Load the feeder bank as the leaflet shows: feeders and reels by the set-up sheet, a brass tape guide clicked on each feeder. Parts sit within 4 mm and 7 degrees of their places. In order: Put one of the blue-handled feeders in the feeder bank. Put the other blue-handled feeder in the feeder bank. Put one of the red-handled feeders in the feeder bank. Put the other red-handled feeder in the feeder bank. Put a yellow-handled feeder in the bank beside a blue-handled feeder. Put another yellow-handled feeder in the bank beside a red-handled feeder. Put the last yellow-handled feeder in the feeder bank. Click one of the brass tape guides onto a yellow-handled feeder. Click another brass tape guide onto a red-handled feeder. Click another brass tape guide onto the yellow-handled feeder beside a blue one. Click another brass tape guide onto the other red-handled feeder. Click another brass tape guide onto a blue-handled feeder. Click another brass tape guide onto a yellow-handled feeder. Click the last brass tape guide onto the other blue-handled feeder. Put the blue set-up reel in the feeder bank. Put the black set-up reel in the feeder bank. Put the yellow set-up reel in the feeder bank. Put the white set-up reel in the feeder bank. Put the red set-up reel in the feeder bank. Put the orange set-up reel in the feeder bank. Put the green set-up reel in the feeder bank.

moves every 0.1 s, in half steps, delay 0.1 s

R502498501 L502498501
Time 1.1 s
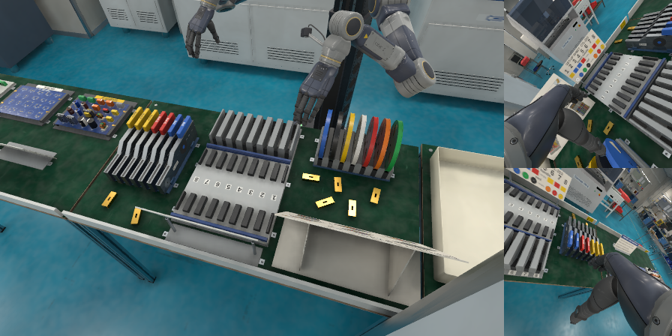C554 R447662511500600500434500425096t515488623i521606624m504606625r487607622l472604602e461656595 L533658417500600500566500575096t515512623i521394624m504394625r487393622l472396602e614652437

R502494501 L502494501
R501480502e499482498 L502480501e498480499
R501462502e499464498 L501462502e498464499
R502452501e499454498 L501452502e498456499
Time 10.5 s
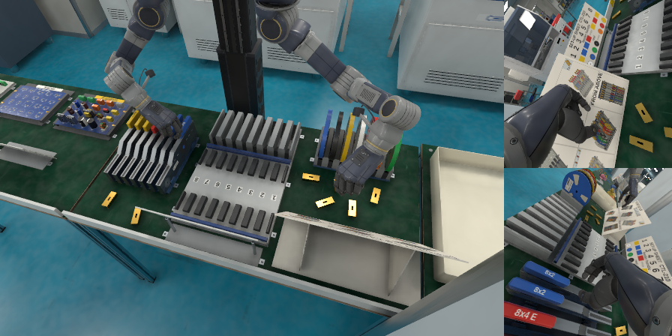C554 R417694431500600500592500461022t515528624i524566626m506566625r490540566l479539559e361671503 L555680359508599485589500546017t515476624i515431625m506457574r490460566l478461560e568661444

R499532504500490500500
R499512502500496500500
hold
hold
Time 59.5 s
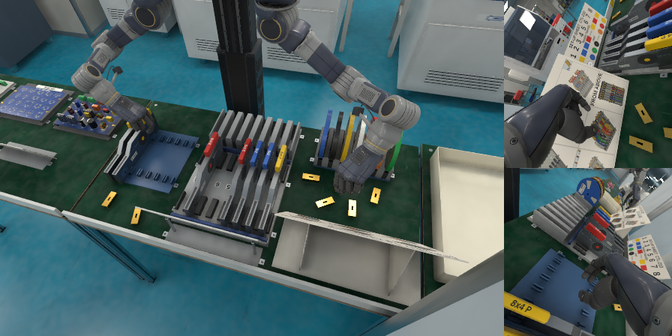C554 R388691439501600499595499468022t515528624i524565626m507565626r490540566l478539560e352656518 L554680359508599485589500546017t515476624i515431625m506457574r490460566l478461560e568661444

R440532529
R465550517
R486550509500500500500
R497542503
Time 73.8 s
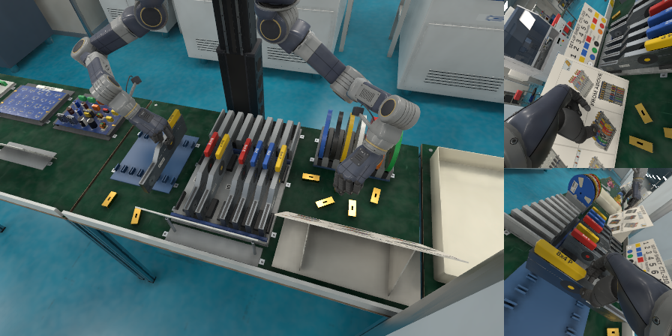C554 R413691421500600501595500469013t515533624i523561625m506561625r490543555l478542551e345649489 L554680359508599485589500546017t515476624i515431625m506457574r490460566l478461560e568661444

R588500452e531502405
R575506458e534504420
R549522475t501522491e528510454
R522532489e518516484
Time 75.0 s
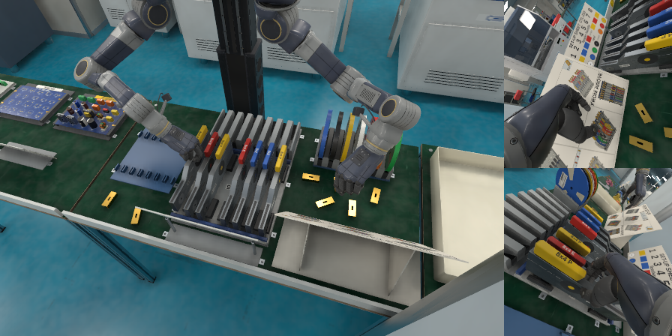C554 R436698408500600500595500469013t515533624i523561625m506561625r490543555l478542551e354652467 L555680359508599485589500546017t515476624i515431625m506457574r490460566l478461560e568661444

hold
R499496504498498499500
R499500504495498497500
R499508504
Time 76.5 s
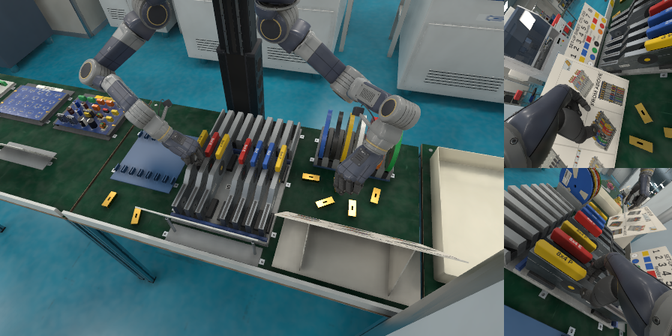C554 R436704408502600497596497471013t515533624i523561625m506561625r490543555l478542551e355656470 L554680359508599485589500546017t515476624i515431625m506457574r490460566l478461560e568661444

R499476502t500497500i500503500m500503500e493484492
R499466502t500498500
R499452502m500502500r500499502l500499501
R499442502r500498504l500498504
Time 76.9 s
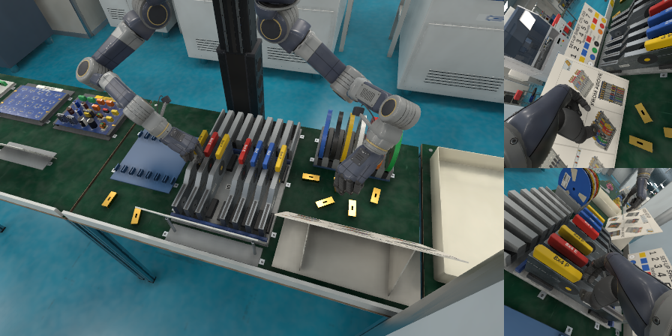C554 R436699408502600497596498471020t514529624i523564625m506564625r490543555l478542551e354653469 L555680359508599485589500546017t515476624i515431625m506457574r490460566l478461560e568661444

R499444502r500497505l501497504
R499456504r500499506l501499505
R499476502t501499500
R499492502r500501503l500500503
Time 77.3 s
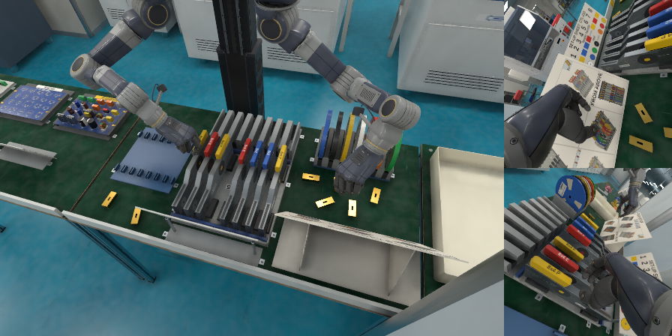C554 R436688409502600497596498471021t514529624i523565625m506565625r490540561l479539555e353649466 L555680359508599485589500546017t515476624i515431625m506457574r490460566l478461560e568661444

R499498502r500500502
Rr500500502l500500502
Ri501501500
Rt500496501i500507501m500497498
Rt499484503i498520503m499485486
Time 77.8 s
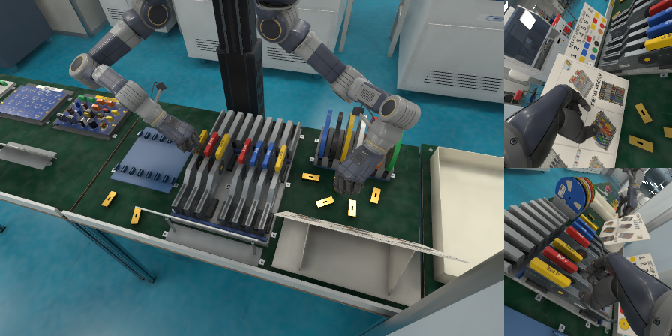C554 R436687409502600497596498471022t515528624i524565625m506565625r490541565l478539559e353649466 L555680359508599485589500546017t515476624i515431625m506457574r490460566l478461560e568661444

Rt500470501i496530501m499479468
Rt500467498i493531497m501484457r500499501
Rt501476496i494520495
hold
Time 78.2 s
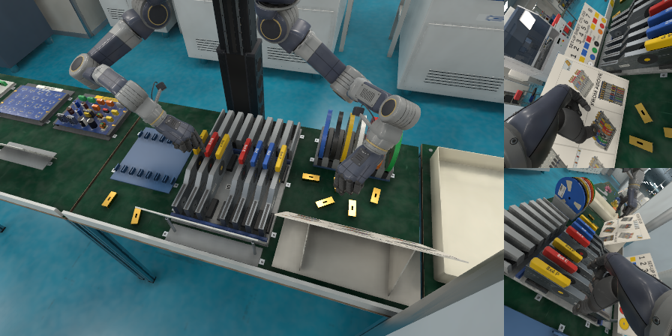C554 R436687409502600497596498471061t515496625i518601626m506543585r490540566l478539559e353649466 L555680359508599485589500546017t515476624i515431625m506457574r490460566l478461560e568661444

Rm500500495
Rm500501496
hold
hold
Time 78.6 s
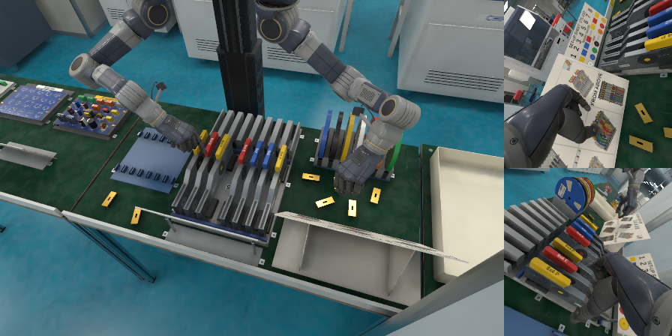C554 R436687409502600497596498471069t515488623i516601625m506543575r490540566l478539559e353649466 L555680359508599485589500546017t515476624i515431625m506457574r490460566l478461560e568661444

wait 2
R483504499498500501500t499513501i499493500
R465510494496502501500t499517501i499489500e487498521
R445516490494502502500t500515501i500489500
R428518484490502503500t500514500i500490499
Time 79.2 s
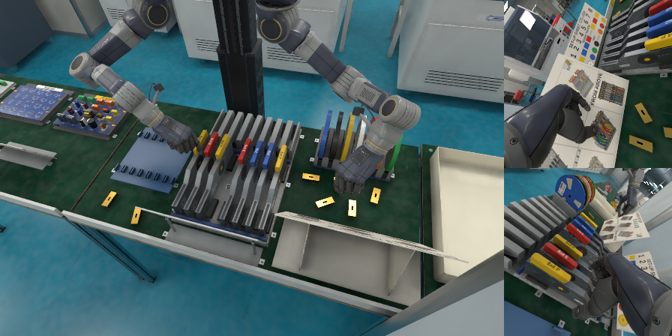C554 R432688408501600496596498471055t515499624i515594626m506544574r490540566l478539559e351649468 L555680359508599485589500546017t515476624i515431625m506457574r490460566l478461560e568661444

R417524482491502505500t500514500i500488500
R413526481491500505500t500513500i500488500
R410526480491500505500t500511500i500487500e489504539
R408526478489502504500t500499500i500498500e490502536
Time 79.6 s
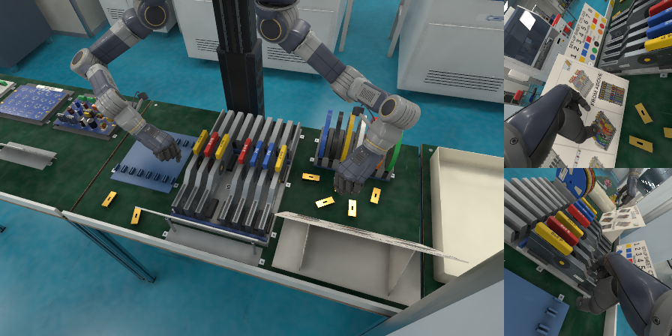C554 R415693403498599490595498470030t515516624i515580625m506544574r490540566l478539559e349651478 L554680359508599485589500546017t515476624i515431625m506457574r490460566l478461560e568661444

R406528479489502505500t501507499i501491499m500500498r500500498l501500499
R408528480489502505500t500502500i500496500m500499500r500500499l501500500
R408526480491502505500t500503500m500500501r500500501
R410526480491502505500t500503500i500497500m500500501r500500501
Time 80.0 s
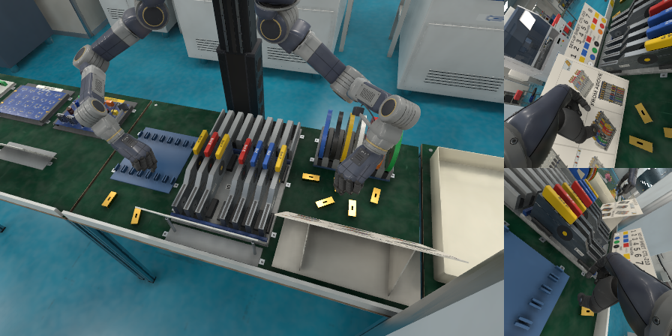C554 R395699398495598482595499469019t515523624i516570625m506543573r490540565l479539559e347652485 L554680359508599485589500546017t515476624i515431625m506457574r490460566l478461560e568661444

R409526478489502505500t501513497i502487497m500500498r500501498l500500498e500504508
R409526478489502504500t500503500i500497500m500501500r500500499l500499500e501502502
R408526478489502504500t500497501i499504501m500500501r500500501l500500501e503502497
R411530481489502505500e505504490
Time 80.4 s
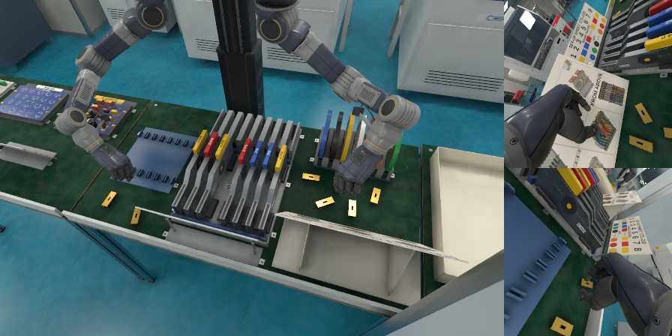C554 R375705393492596475595499468007t516530623i517562624m506543573r490541565l479539558e348654487 L554680359508599485589500546017t515476624i515431625m506457574r490460566l478461560e568661444

R421536482491502505500r500500501e506506486
R440542487493500504500
R464544492
R487544498
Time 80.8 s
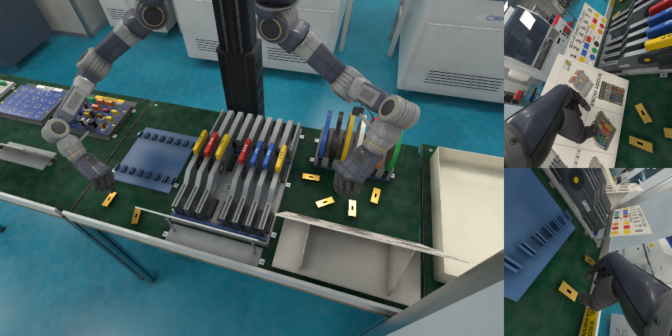C554 R358713388489594468594500467017t515524624i515569625m506543575r490540566l479539560e349655485 L554680359508599485589500546017t515476624i515431625m506457574r490460566l478461560e568661444

R496526501
R501508502
hold
hold
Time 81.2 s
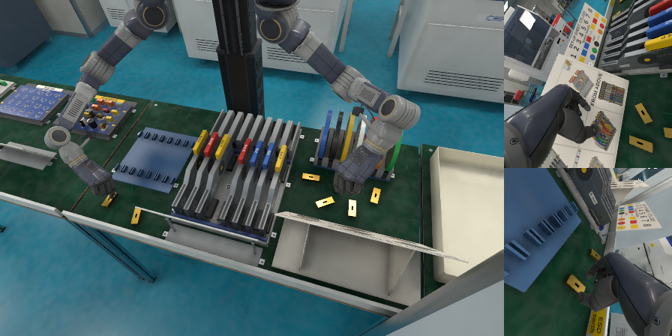C554 R356720388489594468594500467017t515524624i515569625m506543575r490540566l479539560e351657483 L554680359508599485589500546017t515476624i515431625m506457574r490460566l478461560e568661444

hold
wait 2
R501512504498502501500
R503524503498504501500
R502532501
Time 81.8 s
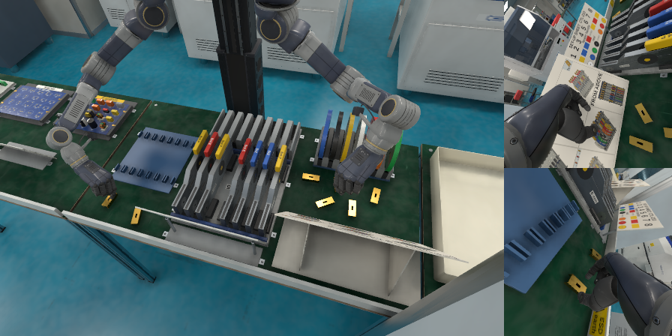C554 R356721388488594468594500466017t515524624i515569625m506543575r490540566l479539560e351658483 L554680359508599485589500546017t515476624i515431625m506457574r490460566l478461560e568661444

R501532502
R499520502
hold
hold
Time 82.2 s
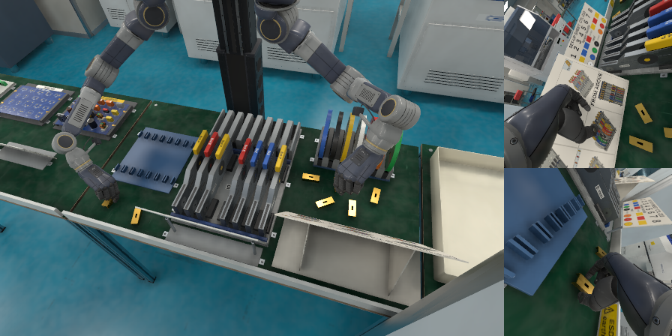C554 R356727388488594468594500465017t515524624i515569625m506543575r490540566l479539560e354661483 L554680359508599485589500546017t515476624i515431625m506457574r490460566l478461560e568661444

Rt500505500i500496500
R501500502t500506500i500495500
Ri500495500
Rt499505500i500494500
R501500502t499500500i500498500
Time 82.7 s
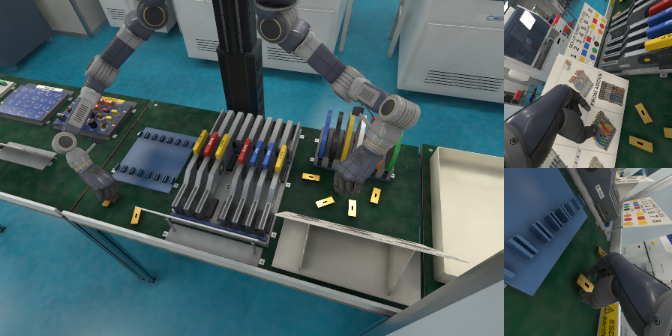C554 R356727388488594468594500465010t515529625i515565626m506543575r490540566l479539560e354661482 L554680359508599485589500546017t515476624i515431625m506457574r490460566l478461560e568661444

Rt500504498i500495498m500500499r500500499l500500499
Rt501509497i501491497m500500497r500500497l500500497
R501496502t502512497i502489497
R501480502t501512497m500500497r500500497l501500497
R501460502m500500497r500500497e485482507
R515442500m500500497r500500497l501501498e481476508
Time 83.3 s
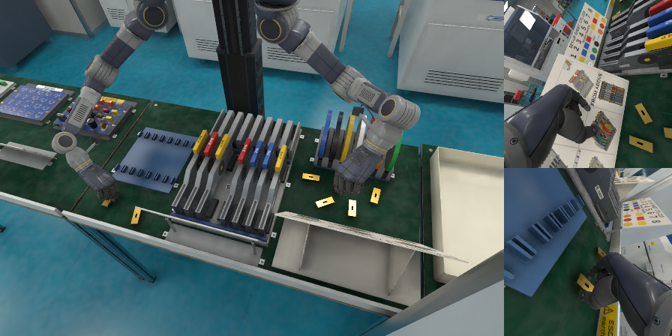C554 R356725388488594468594500466008t516530624i516563625m506543572r490540563l479539557e353660483 L554680359508599485589500546017t515476624i515431625m506457574r490460566l478461560e568661444

R533432498m500500497r500500497l500501498e484478509
R563444493e490486503
R589460489500498500500m500500497r500501497l500500498e496494495
R603470487e502498485
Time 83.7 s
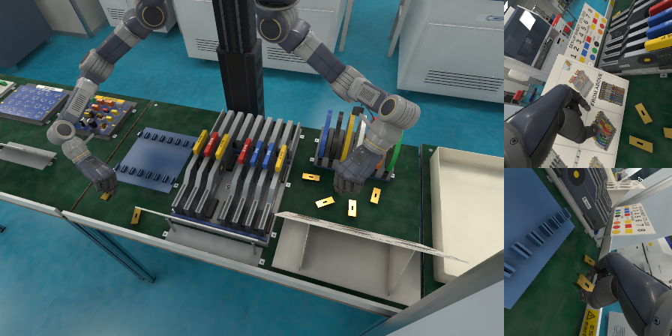C554 R364713387488594468594500465008t515530624i516563626m507544568r490540560l479540554e350656485 L554680359508599485589500546017t515476624i515431625m506457574r490460566l478461560e568661444

R605472489499498498500m500500497r500501498l500501498e504496478
R605470489e504494472
R605470489m500501498r499501498e505492463
R605472489500498500500e509490455
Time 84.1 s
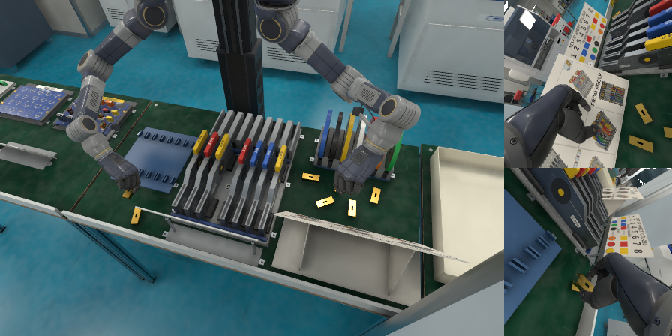C554 R387707383489594467594500467008t515530624i516563626m507544565r491541557l478541552e350655481 L554680359508599485589500546017t515476624i515431625m506457574r490460566l478461560e568661444

R605472489e514490450
R605472489e516490445
R601474488498498499500e520488442
R591482489
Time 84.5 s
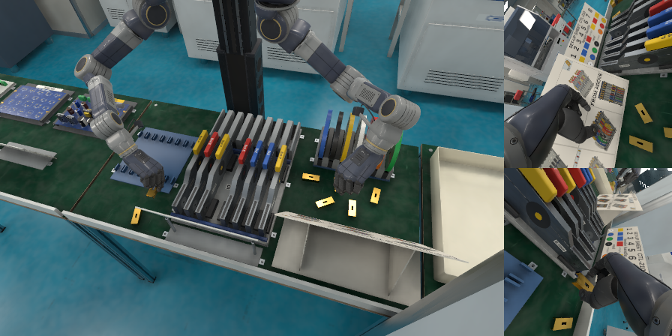C554 R410701380489594468595500467009t515530624i516563626m507545563r490542556l478541552e353653470 L554680359508599485589500546017t515476624i515431625m506457574r490460566l478461560e568661444

R573498492
R545522497
R519538500
R503528503
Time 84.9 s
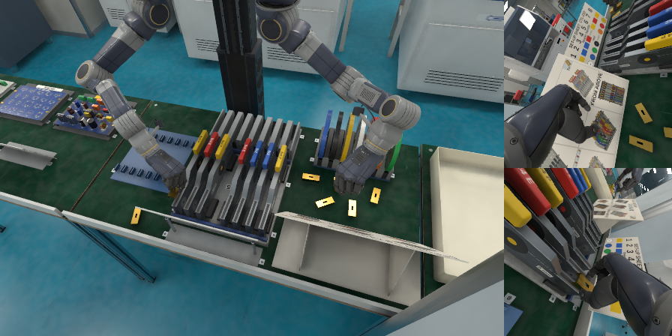C554 R426701378489594467595500468009t515530624i516563626m507545563r490542556l478541552e358653461 L555680359508599485589500546017t515476624i515431625m506457574r490460566l478461560e568661444

hold
hold
hold
hold
Rt502511497m500500499r500501499l500501499
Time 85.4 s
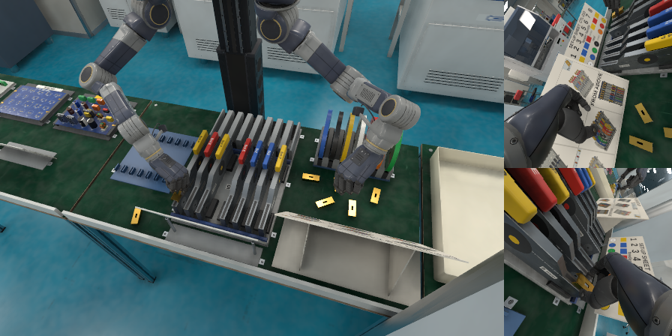C554 R426705378489594467595500468009t515530624i516563626m507545563r490542556l478541552e359655462 L555680359508599485589500546017t515476624i515431625m506457574r490460566l478461560e568661444

hold
hold
R497502503
R497506503
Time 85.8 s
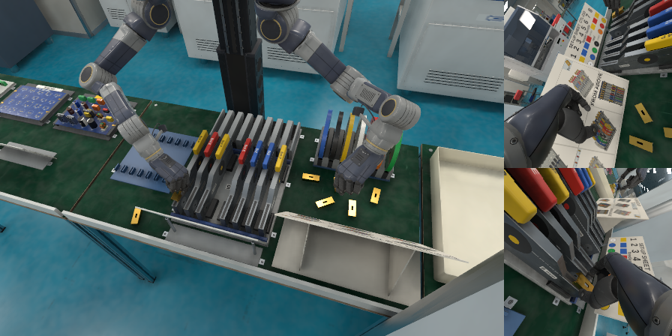C554 R426705378489594467595500468009t516530624i516563626m507545563r490543555l478542551e359655462 L555680359508599485589500546017t515476624i515431625m506457574r490460566l478461560e568661444

R497510503
R497512503498502499500
R499518502
R499520504
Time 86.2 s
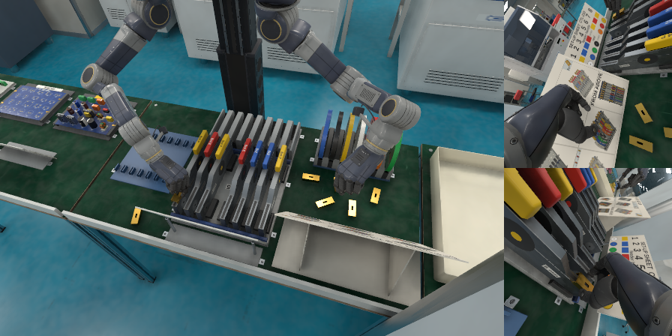C554 R426708378489593466595499468009t516530624i516563626m507545563r490543555l478542551e359656463 L555680359508599485589500546017t515476624i515431625m506457574r490460566l478461560e568661444

R499512502
R499504502
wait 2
Rt503519494i503480493m500500501r500500501l501499501
R499504502t504532487i506468485r500500502
Rt505536483i507464481r500500501
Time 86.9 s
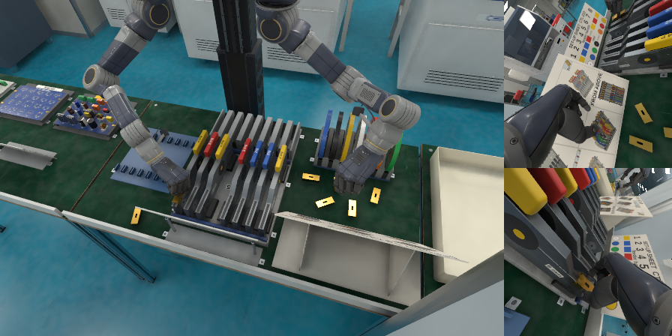C554 R426710378490593466595499468008t516531624i516563625m507545563r490543556l478542551e360658464 L555680359508599485589500546017t515476624i515431625m506457574r490460566l478461560e568661444

R499504502t505537483i507464481
R499508502r500501499
R499514502t505535483i507465482
R499518502t505534484i507467483m500501499e503500497
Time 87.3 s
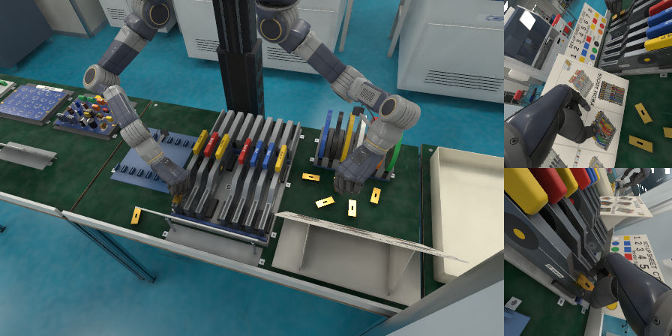C554 R426710378490593465595498468007t515531624i515562625m507545563r490543556l479541552e360658464 L555680359508599485589500546017t515476624i515431625m506457574r490460566l478461560e568661444

R499520502t505532486i506468485l500501499
Rt505531487i506469485
hold
R499510502t504530487i506470486
R499502502
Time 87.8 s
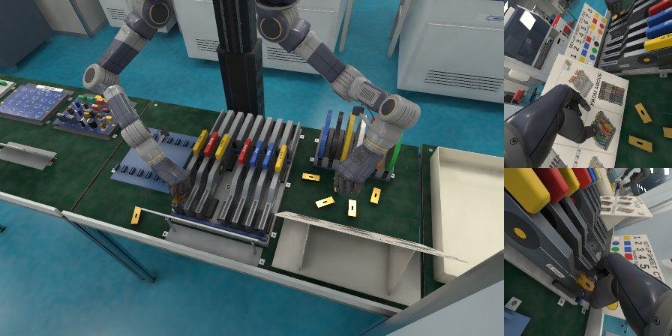C554 R426711378490593465595498467008t515532624i515563625m507546562r490543556l478542551e360657464 L554680359508599485589500546017t515476624i515431625m506457574r490460566l478461560e568661444

R499494502
R499488502
hold
hold
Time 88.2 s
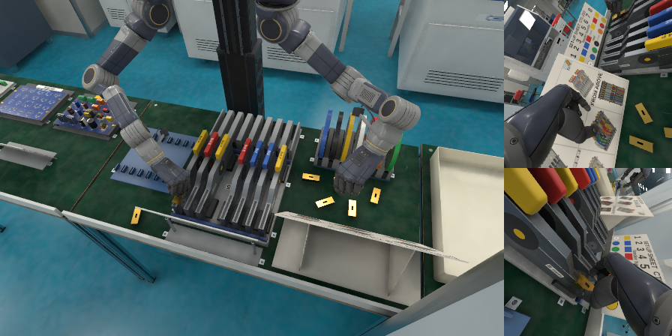C554 R426710378489594466595499468008t515531624i515563625m507546562r490543556l478542551e360657463 L554680358508599485589500546017t515476624i515431625m506457574r490460566l478461560e568661444

hold
hold
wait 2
R499494502
Rt502530488
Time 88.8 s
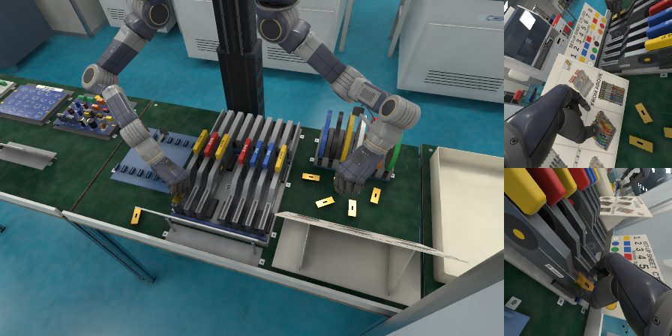C554 R426709378490593466595499468008t516531624i515563625m507546562r490543556l478542551e360657463 L555680359508599485589500546017t515476624i515431625m506457574r490460566l478461560e568661444

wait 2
R499498502t501516495i503485495
R499500502t500501500i500501500
Rt500499500i500502500
R499496502t500498500i499502500
R499482504t500497500i500503500
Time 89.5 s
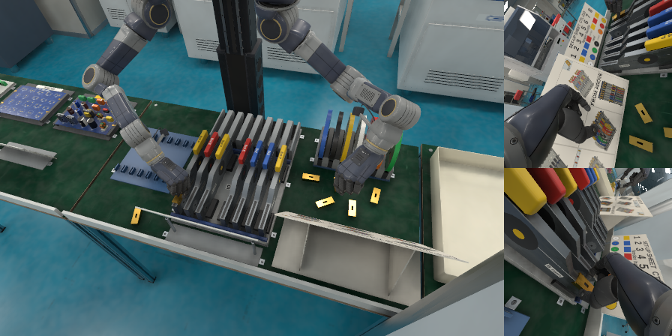C554 R426710378490593466595499467011t516529625i515565625m507546562r490543556l478542551e360657464 L554680359508599485589500546017t515476624i515431625m506457574r490460566l478461560e568661444

R499464502t500497500
R490450501t500497500m500499502r500499502l500499501
R477450499500498500500m500499506r500498503l500499503
R452474494496490501500r500497504l500498503
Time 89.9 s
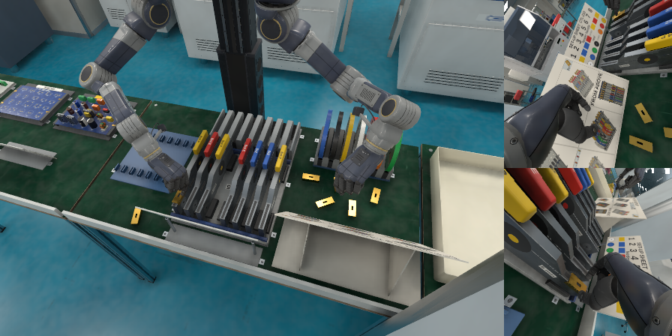C554 R425703378490593466595499468015t516526624i515568625m507545563r490543556l478542551e358654463 L555680359508599485589500546017t515476624i515431625m506457574r490460566l478461560e568661444

R430504490494482502500m500500506r500499506l501498506e484494517
R412524487492480502500m499501504r500500504l500499503e488504522
R403532484492478502500m499500502r500500502l500500503e496512520
R400536482492478502500m500500502r500500502e504514511
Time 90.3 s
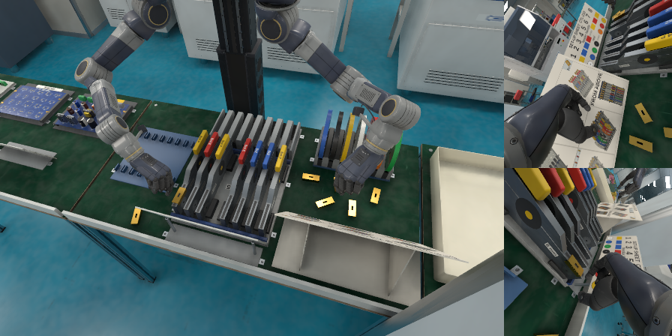C554 R411702375492592461598499478016t516525624i516568626m507545570r490541563l478540557e355653467 L555680359508599485589500546017t515476624i515431625m506457574r490460566l478461560e568661444

R405536483490478503500t499500500m500500502l501500502e506510500
R414542485490480503500m500500502r500500502e510508493
R428548489492484502500r500500502
R455552495497490503500m500499501l500499501
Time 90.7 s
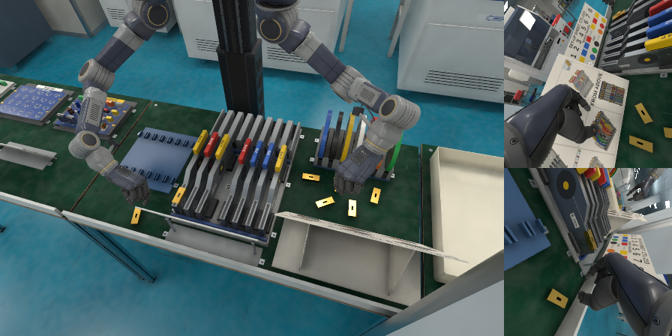C554 R391710371498589455600499494016t515525624i516568626m506544572r490541565l479540558e356656468 L554680359508599485589500546017t515476624i515431625m506457574r490460566l478461560e568661444

R481548500m500499501
R496530501
Rm500500501
hold
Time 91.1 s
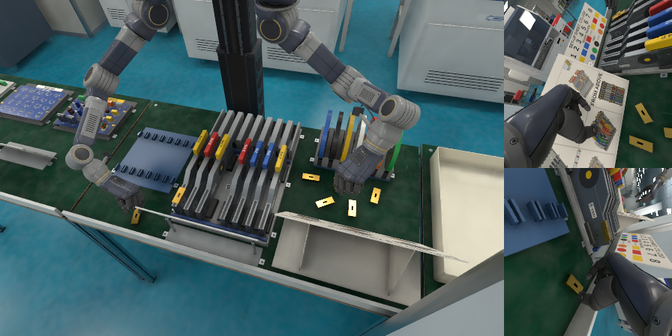C554 R385720370499589454600500498015t515525624i516568626m506543574r490541566l478539559e359658466 L554680359508599485589500546017t515476624i515431625m506457574r490460566l478461560e568661444

hold
hold
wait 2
R500512500t500499500i499502500
R500526500498500499500
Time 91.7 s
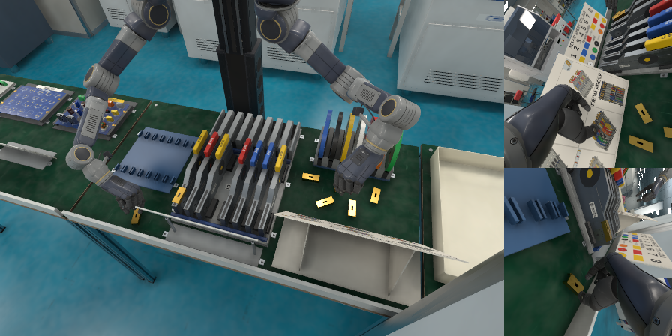C554 R385720370499588453600501498016t515525624i516568626m506543574r490541566l478539559e359658466 L554680359508599485589500546017t515476624i515431625m506457574r490460566l478461560e568661444

R501532502
R499530502
R499518502
hold
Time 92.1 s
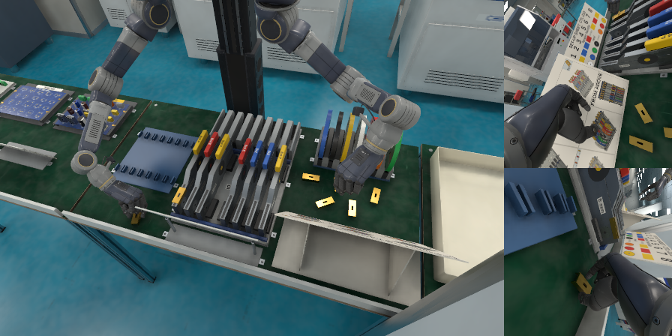C554 R385727369499588453600500498017t515524624i515570626m506544574r490541566l478539560e362661465 L554680359508599485589500546017t515476624i515431625m506457574r490460566l478461560e568661444

hold
hold
R501500502t500505500i500494500
hold
Rt500505500i500494500
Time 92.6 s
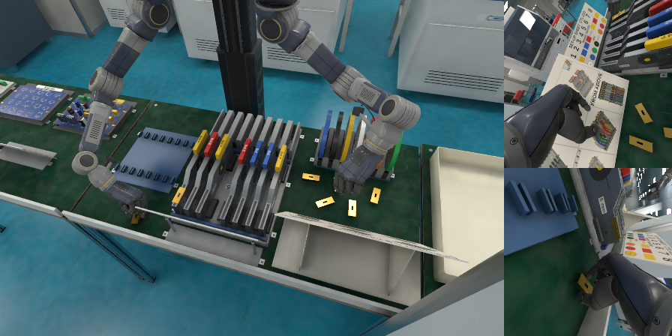C554 R385727369499588453600500498014t515527624i515567626m506544574r490541566l478539560e362661465 L554680359508599485589500546017t515476624i515431625m506457574r490460566l478461560e568661444

R499500502t500505500i500494500
Rt500502499i500497499
Rt501505498i501493497m500500499r500500499l501500499
Rt501510497i502489496m500500497r500500497l501500497
